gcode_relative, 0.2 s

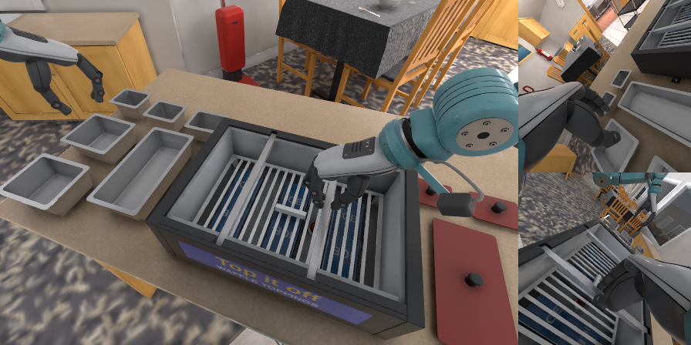R 411 -115 108, -2 1 -100, 36 93 0, 9, tips 15 34 125, 21 58 126, 5 58 125. L 593 344 180, 0 2 -100, -75 66 1, 43, tips 15 -17 125, 21 -76 126, 4 -75 126. Base. Head 0 50. Camera 183 0 456, 64 0 -77, 0 -100 0

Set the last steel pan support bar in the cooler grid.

T1 G91 G1 X0.0 Y0.0 Z0.0 A0.0 B0.0 C0.0 S11.6
T1 M100 (thumb) -0.2 -3.1 0.3
T1 M100 (index) 0.2 2.5 0.2
T1 M100 (middle) 0.0 1.8 0.1
T2 G91 G1 X-4.5 Y-7.8 Z-5.2 A1.3 B0.5 C-7.8 S24.4
T2 M100 (thumb) 0.0 -5.4 0.1
T2 M100 (index) 0.0 5.7 0.1
T2 M100 (middle) 0.0 5.3 0.1
